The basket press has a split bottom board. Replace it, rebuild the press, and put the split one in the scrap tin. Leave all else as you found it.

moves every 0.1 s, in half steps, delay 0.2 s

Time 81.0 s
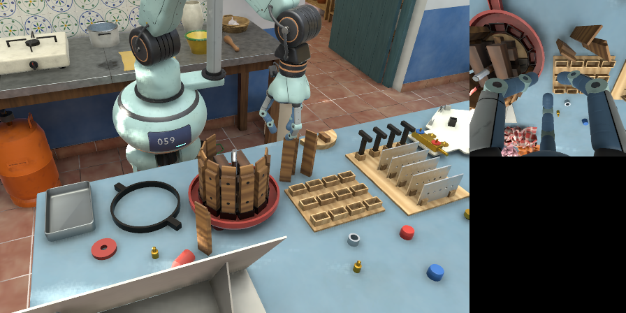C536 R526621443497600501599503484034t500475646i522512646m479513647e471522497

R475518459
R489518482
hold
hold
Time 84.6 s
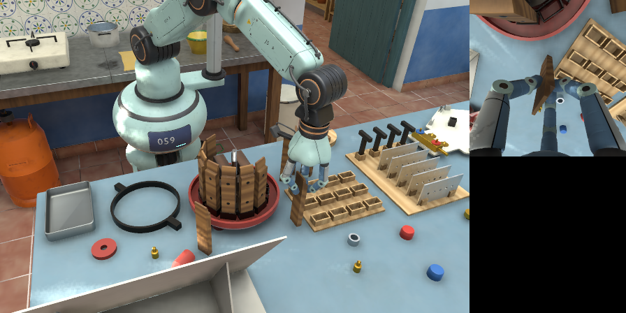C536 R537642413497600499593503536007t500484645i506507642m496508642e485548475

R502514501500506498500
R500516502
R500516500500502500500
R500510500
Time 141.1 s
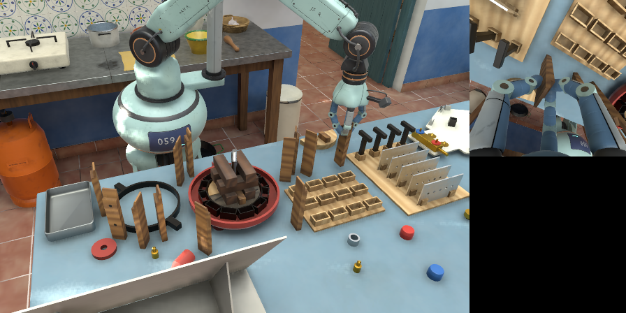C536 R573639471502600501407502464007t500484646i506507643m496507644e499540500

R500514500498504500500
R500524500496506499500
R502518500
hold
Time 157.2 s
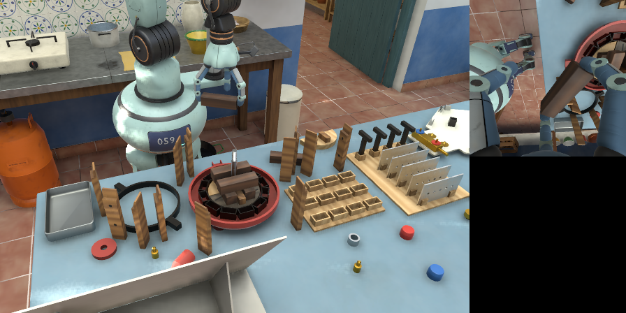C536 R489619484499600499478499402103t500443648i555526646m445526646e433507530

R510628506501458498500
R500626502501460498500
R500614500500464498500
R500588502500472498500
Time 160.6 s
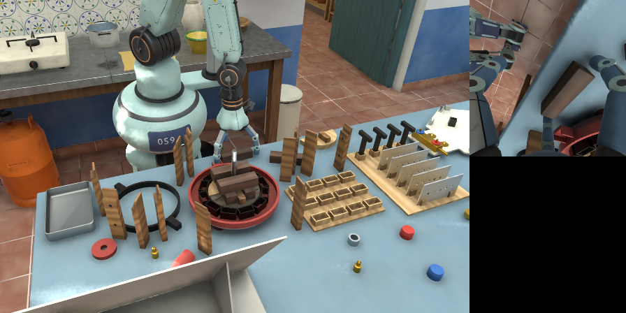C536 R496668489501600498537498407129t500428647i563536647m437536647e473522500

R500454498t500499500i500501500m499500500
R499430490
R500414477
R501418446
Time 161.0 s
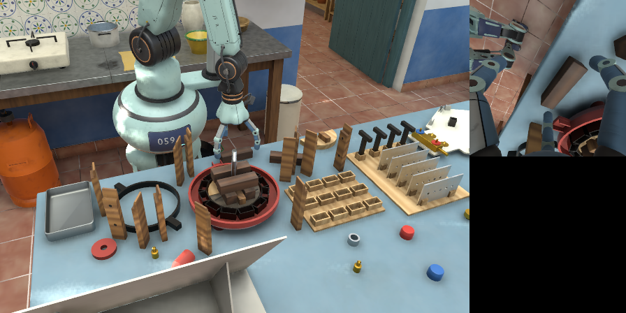C536 R496661488501600498537498407129t500428647i563536647m438536647e468518504

R500432413502502501500
R501450390
R502464386500500502500
R501470382
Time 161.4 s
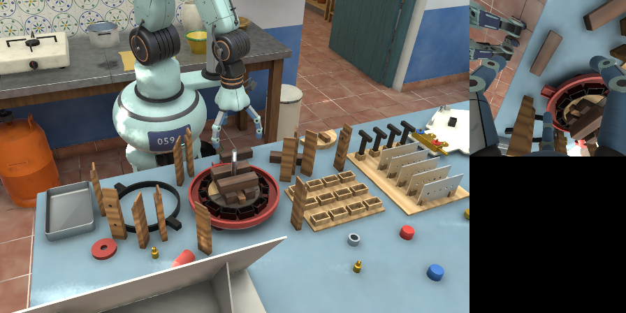C536 R496644474502600499536499407130t500427647i563537647m437536647e455512510

R499474385
R500480388499500502500
R500490397
R501508425
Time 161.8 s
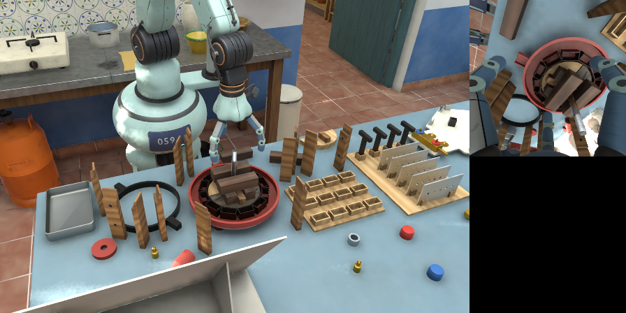C536 R496638449501600500537500407130t500427647i563537647m437536647e457515502

R501522454
R499518482
R501508496500500500500
hold
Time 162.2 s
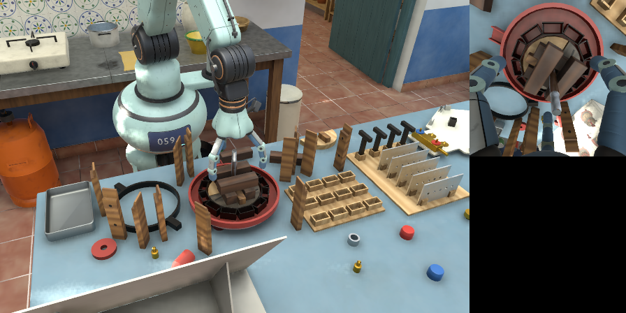C536 R496639435500600500536500407130t500427647i563537647m437536647e460521492

R500500500
R500502500
R500516500
R500530500t500505500i496497500m504497500
R500538500t500512500i490494500m511494500
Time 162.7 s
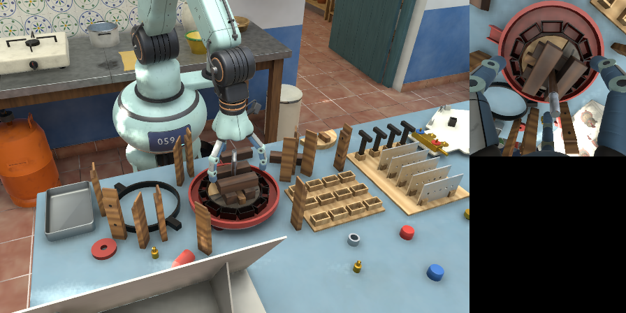C536 R496640435500600500536500407130t500427647i563537647m437536647e461522491

R500536500t500512500i490494500
R500522500i490494500m510494500
Rt500504500i501501500m500501500
Rt500503500
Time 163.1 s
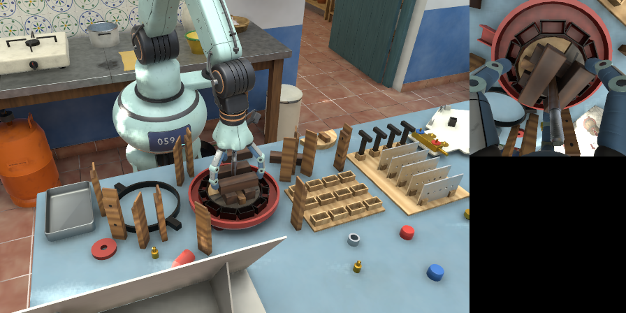C536 R497647435500600500536500407116t500435647i557533647m443533647e463524488

Rt500494500i495498501m505498501
Rt500497501i489494501m511494501
Rt500502501i483491501m516491501
Rt500507501i483492501m517492501
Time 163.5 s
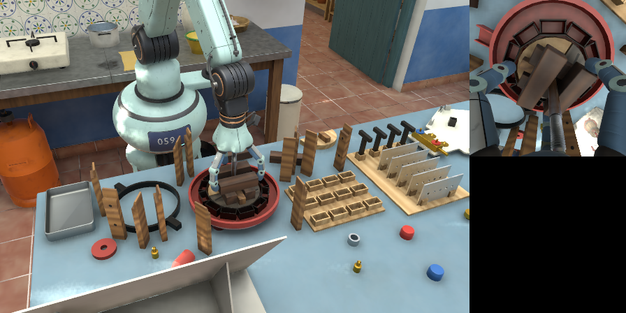C536 R496648435500600500536500407111t500440647i558533646m443532646e463525487

hold
hold
R500498502m516495500
R500482500
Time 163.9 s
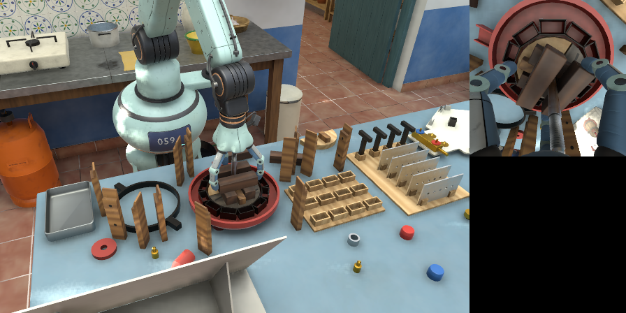C536 R497648435500600500536500407105t500442648i556528647m445528647e463525487

R505462495
R526444497500496500500
R553436505500490500500
R587444517500488500500
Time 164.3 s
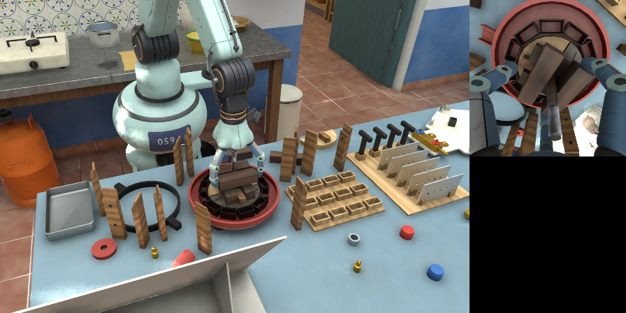C536 R497646434500600500536500407104t500444648i556527647m445527647e462523489

R613460529500486500500
R620468548500486500500
R613468564500486500500
R606466576500486500500
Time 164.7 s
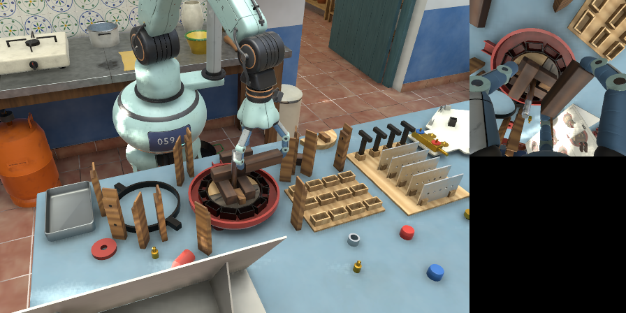C536 R514633438500600500544500410103t500444648i556526647m445526647e467523493

R601468581501486498500
R599470586501486498500
R596468593502484500500
R582468603500484500500
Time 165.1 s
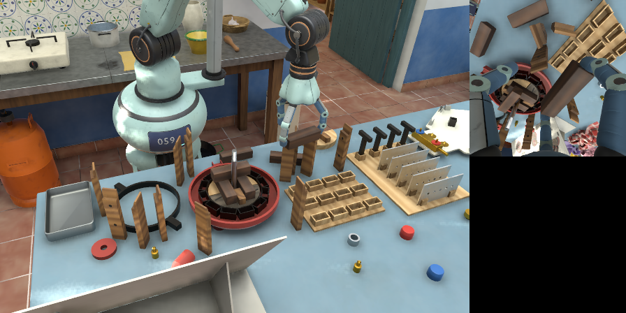C536 R538626453500600500554500416103t500444648i556526647m445526647e475524499

R567476609500486498500
R548520597501484498500
R530572577502482500500
R515612544502482500500
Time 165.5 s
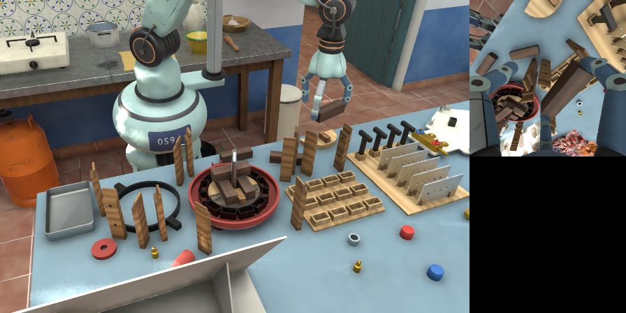C536 R557619475499600499563500422103t500444648i556526647m445526647e482524507

R506630515502484500500
R500632500501486498500
R500624498500488498500
R498600500500490498500
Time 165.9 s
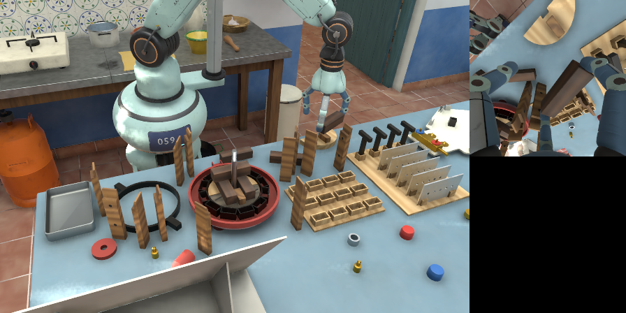C536 R561641486499600500573501431103t500444648i556526647m445526647e492531507

R498568499500492498500
R498536499
hold
R500500500500500500500
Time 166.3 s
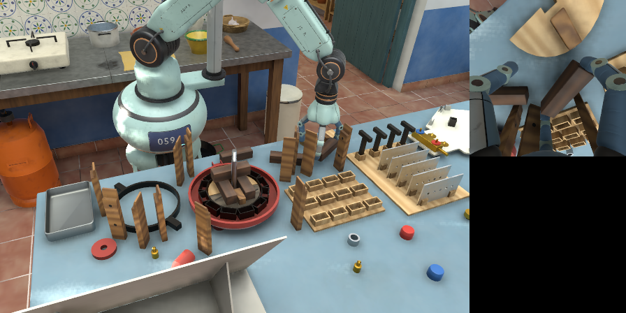C536 R561661486500600500577500437103t500444648i556526647m445526647e500540504

hold
hold
hold
R500508500500500498500
R498516500499500496500
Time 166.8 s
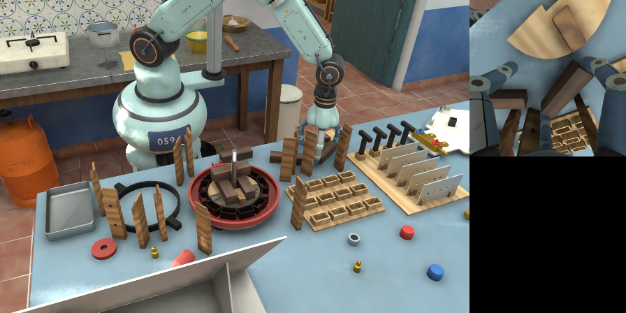C536 R561664486500600500578500437103t500444648i556526647m445526647e501541504

R498518500499498496500
R500516500499498496500
hold
hold
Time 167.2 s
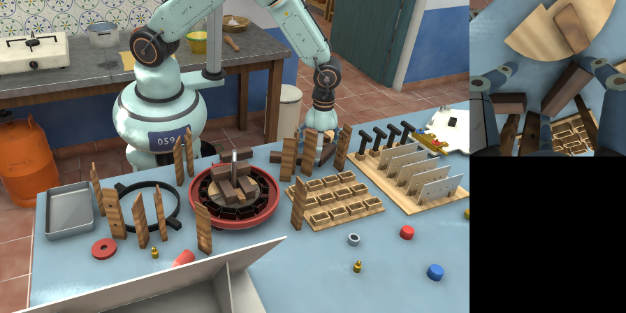C536 R561666486502600500578499438103t500444648i556526647m445526647e501541503

hold
hold
R500502500
R500504500
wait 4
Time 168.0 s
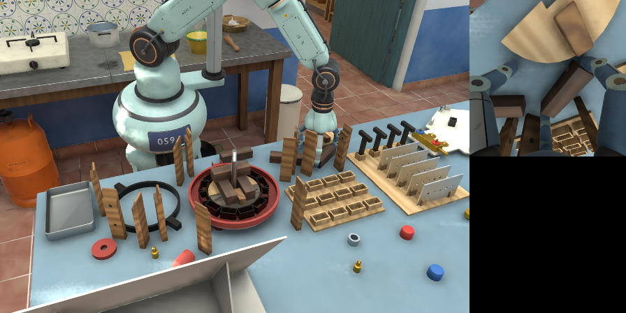C536 R561668486503600499578497438103t500444648i556526647m445526646e502542503

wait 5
Ri484495500m515495500
Rt500498500i487496501m513497501
Rt500492500i496501501m503502502
Rt500486499i505507500m494507501
Rt500486499i508508500m492508500
Ri508509499m492509499
Rt500496499i504506499m496507499
Rm500504499
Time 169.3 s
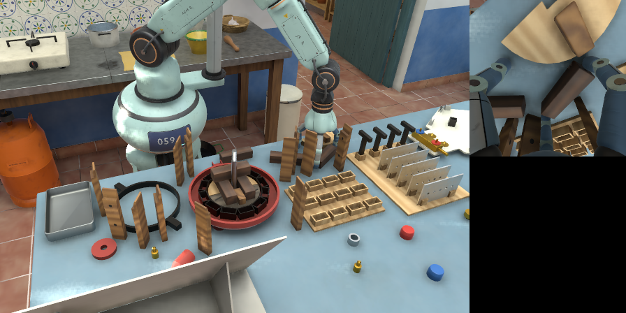C536 R561668486503600499579497438114t500434648i558529647m442529648e502542503

Ri499501500m501501500
hold
hold
R500482500
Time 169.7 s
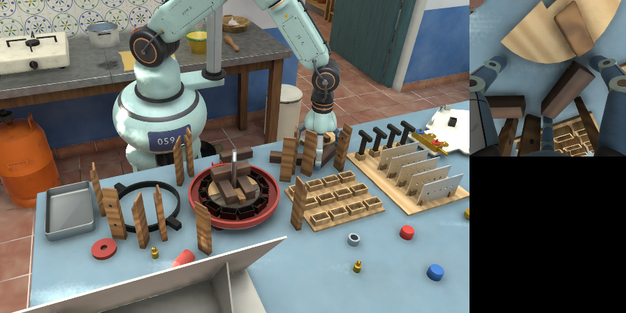C536 R561668486503600499578497438129t500428647i563536646m438536647e502542503

R500456500t500499500i501500500m499500500
R498424500
R498394500
R500376500
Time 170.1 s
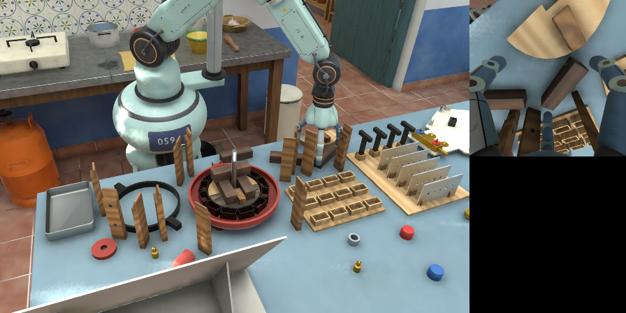C536 R561662486503600499579497438129t500427646i563536647m437536647e500540504

R500368500
R480384501500504502500
R447408503500510502500
R413448500500516502500
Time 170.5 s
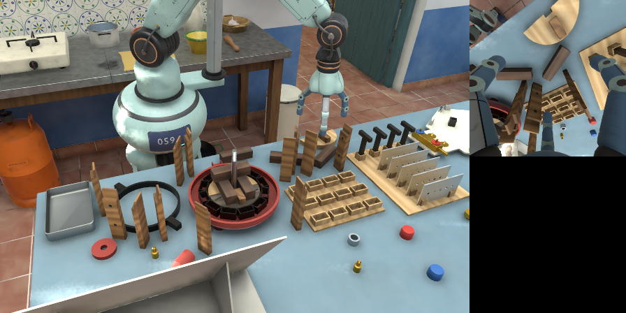C536 R560635486503600499578497438130t500427646i564536647m437536647e489528508

R387492494502522501500
R378520476502524501500
R381528454501524504500
R385530439501524504500
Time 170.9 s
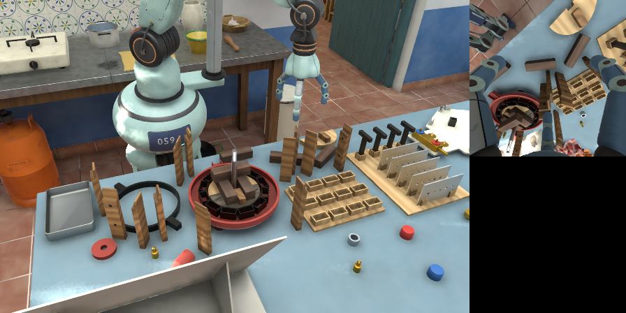C536 R540627485503600499569498428130t500427646i564536647m437536647e472517511

R388530434500522502500
R389528429500522502500
R392528425499524504500
R408526414499524504500
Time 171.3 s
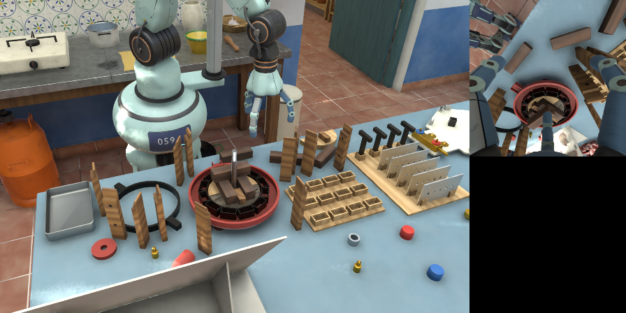C536 R518633474502600500557499418130t500427646i564536647m437536647e460514510

R425524402499522502500
R448520410499518502500
R464516433499514504500
R479510460
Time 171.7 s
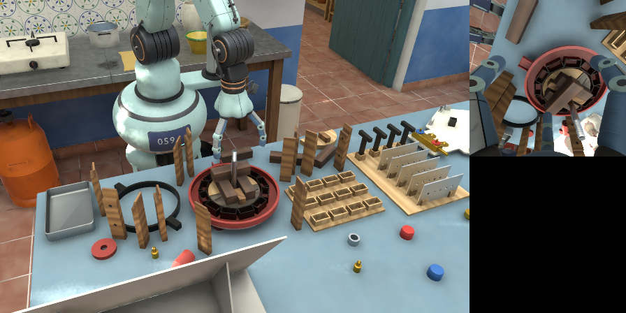C536 R497638456501600500542500409130t500427646i564536647m437536647e456515504

R493504481498502500500
R499500496
hold
hold
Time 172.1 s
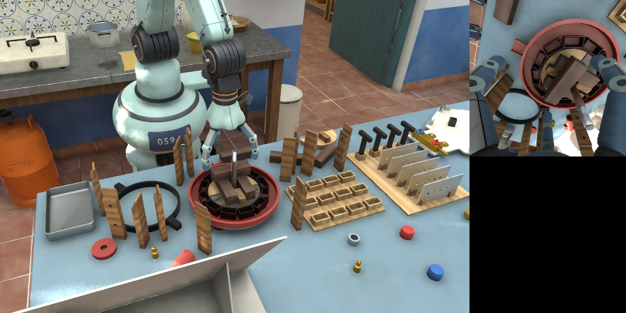C536 R492640446500600500536500407130t500427646i564536647m437536647e457517498

R500512500
R500528500t500502500i498500500m501500500
R500536500t500513500i489494500m510494500
R500536500
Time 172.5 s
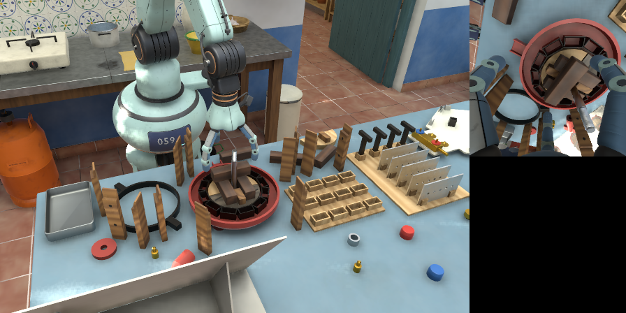C536 R492642446500600500536500407130t500427646i564536647m437536647e457517498

R500526500i490494500m510494500
R500512500t500505500i501501500m500501500
Rt500503500
Rt500500501i497500500m502500500
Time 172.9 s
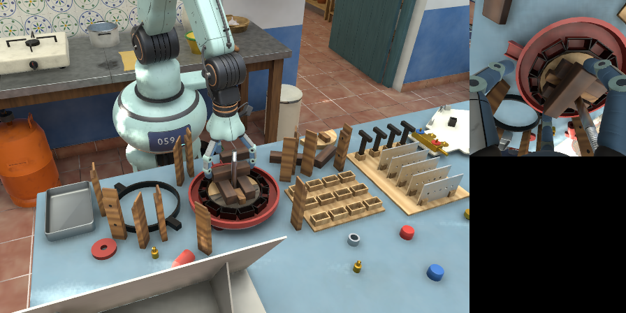C536 R492648446500600500536500407110t500439646i556531646m443531646e460520494

Rt500495501i491496501m508496501
Rt500499501i486492501m513493501
Rt500504501i483491501m517491501
hold
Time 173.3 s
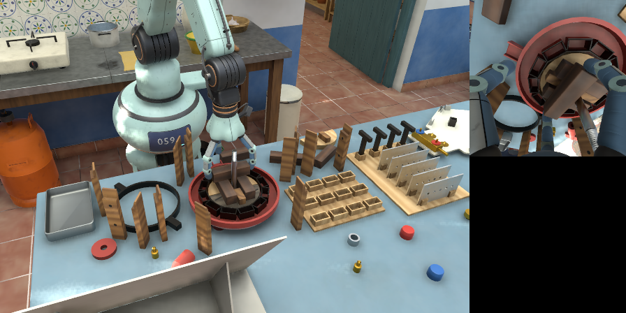C536 R492649446500600500536500407111t500438647i556531646m443531646e460520494

Rt500504500
hold
R500488502
R500470506
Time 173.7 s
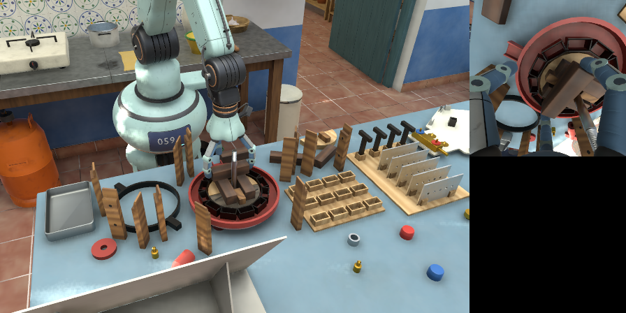C536 R492649446500600500536500407104t500443648i555527647m444527647e460520494

R513462526500506500500
R537468555500514500500
R562474579500522500500
R576476596502528500500
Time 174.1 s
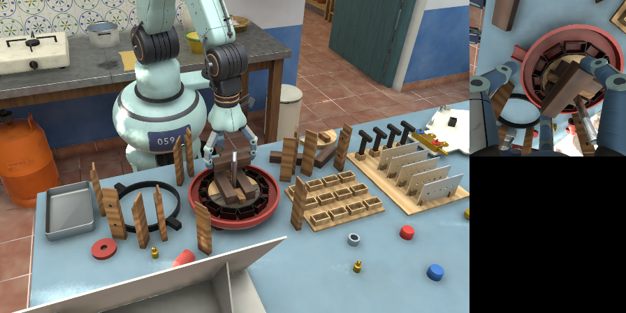C536 R494643450500600500533500406103t500444648i555526647m444526647e458517498

R576498596502534500500
R572534589502540500500
R556572564502538500500
R529602534502534500500
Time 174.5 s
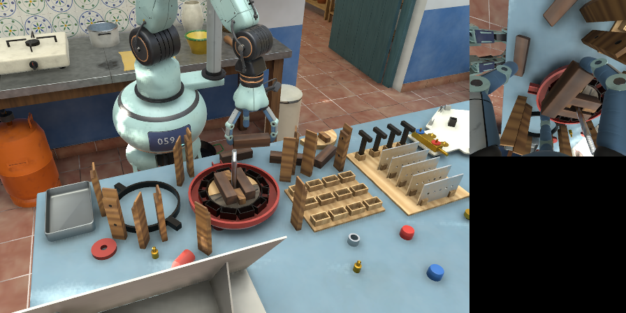C536 R510641470500600499511499401103t500444648i555526647m444526647e460515506

R509600510501526498500
R500576502501518498500
R498544500500510498500
R500518500
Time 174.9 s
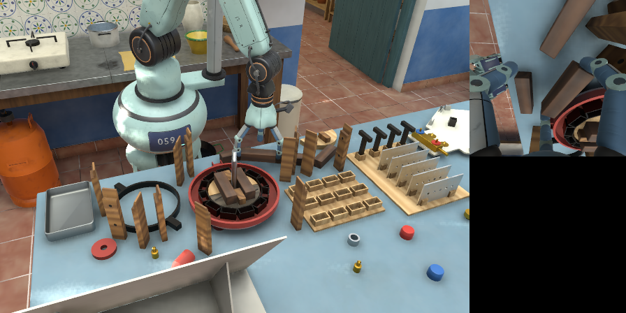C536 R515660477499600500488500401103t500444648i555526647m444526647e474522500

hold
hold
hold
R498500500500502500500
hold
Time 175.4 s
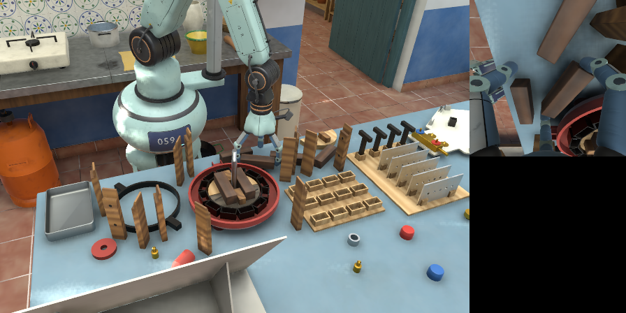C536 R515664477500600500485500401103t500444648i555526647m444526647e478525498

R500504502498500500500
R503512503494500500500
R503516503494500500500
R500518502
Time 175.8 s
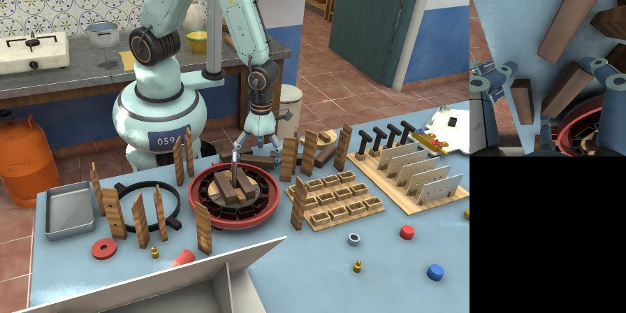C536 R515665477500600499485499401103t500444648i555526647m444526647e478526498

R500514500
hold
hold
hold
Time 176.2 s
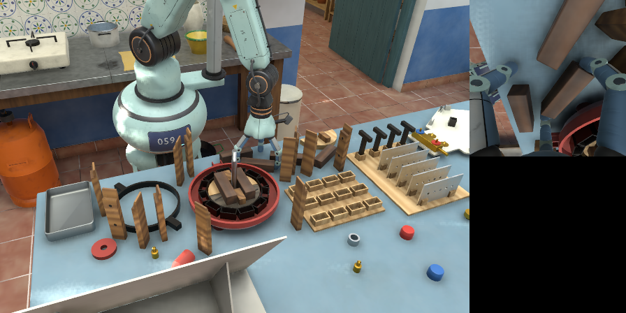C536 R516668477500600497485497401103t500444648i555526647m444526647e480527497

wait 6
Rt500499500i487496500m513496500
Rt500494500i494501501m506500501
Rt500487499i504506500m496506500
Rt500486499i508509500m493508500
Ri508509499m492509499
Ri505507499m496507499
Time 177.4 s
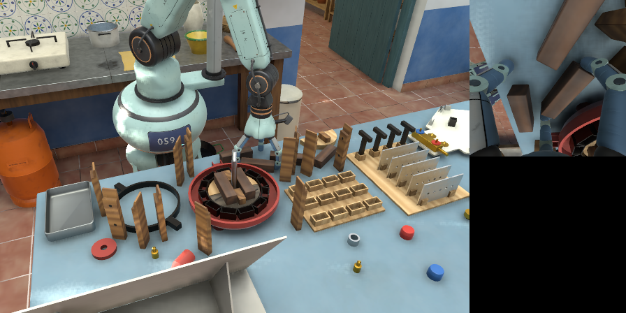C536 R516668477500600497485497401112t500435648i557529647m442528647e481527497

Ri501503500m499504500
Ri500501500
hold
hold
